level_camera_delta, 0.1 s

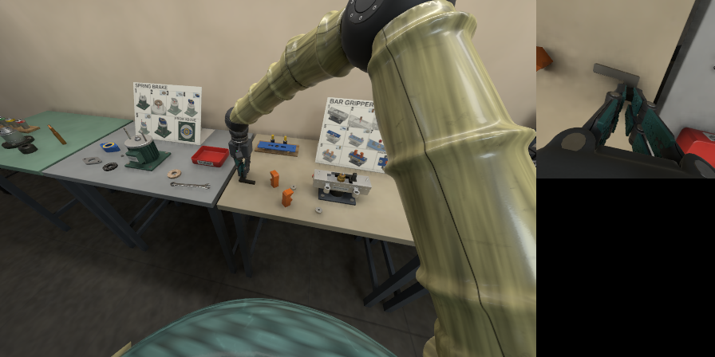R -107 495 606, 0 100 0, -97 0 25, 11. Base. Camera 532, 0 67 74, 100 0 0

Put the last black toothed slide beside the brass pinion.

R501474500500500500489 B500500500
